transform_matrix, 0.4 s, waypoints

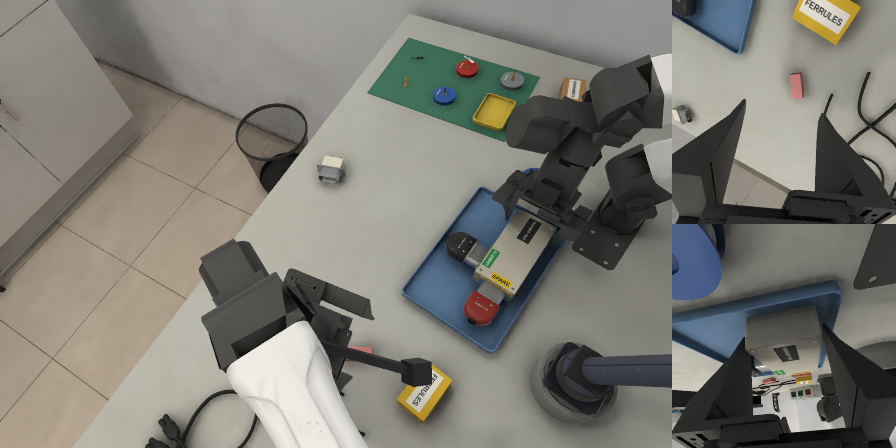R 160 -183 831, -2 49 -87, -100 -2 0, 75. L 236 164 937, 6 -35 -94, -24 91 -35, 75. Camera 108 261 1512, 39 -32 -86, -76 -64 -11
right matrix: 0.020 -1.000 -0.015 0.160 -0.871 -0.024 0.491 -0.183 -0.491 0.004 -0.871 0.831; gripper: 0.075
left matrix: -0.969 -0.238 0.060 0.236 -0.244 0.906 -0.345 0.164 0.028 -0.349 -0.937 0.937; gripper: 0.075

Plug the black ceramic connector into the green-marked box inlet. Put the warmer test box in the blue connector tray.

right matrix: 0.020 -1.000 -0.006 0.163 -0.867 -0.021 0.498 -0.192 -0.498 -0.004 -0.867 0.897
left matrix: -0.969 -0.238 0.061 0.236 -0.244 0.906 -0.345 0.164 0.027 -0.350 -0.936 0.937
